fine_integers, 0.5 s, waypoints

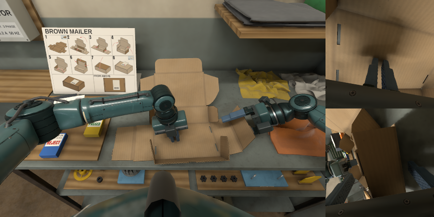R 450 -243 67, 6 82 -57, 3 -57 -82, 110. L 439 -45 16, 1 -23 -97, 6 -97 23, 9. Base. Head 0 46. Camera 108 1 514, 70 0 -72, 0 -100 0
44972,-24325,6738,-21771,40,-873,11000,43894,-4535,1643,29055,946,52,900,0,0,0,-1,7988

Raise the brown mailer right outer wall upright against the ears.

45100,-24250,6627,-21810,59,-861,11000,43798,-4423,4640,28975,818,35,4908,1,-8,-4,20,7982
